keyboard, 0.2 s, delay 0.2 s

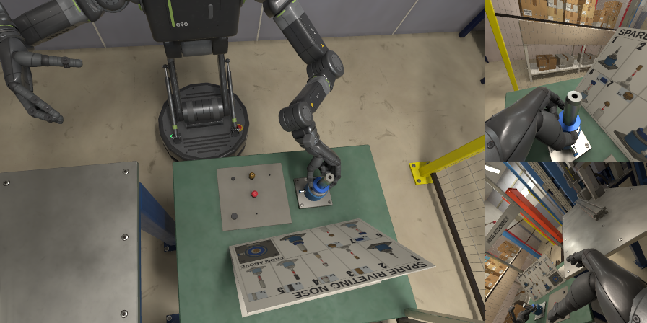R -316 526 344, 95 24 -19, -23 13 -97, 96, tips 15 -12 123, 21 106 124, 4 106 125, -13 107 122, -28 104 102. L 296 821 244, -1 73 -68, -100 2 4, 27, tips 15 -16 124, 15 -73 125, 6 -44 69, -10 -41 61, -21 -40 56. Base. Camera 911, 7 93 35, 100 -7 0

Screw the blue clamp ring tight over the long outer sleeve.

L> e8 x15 middle 0 0 -1 ring 0 -1 -1 little 0 0 -1
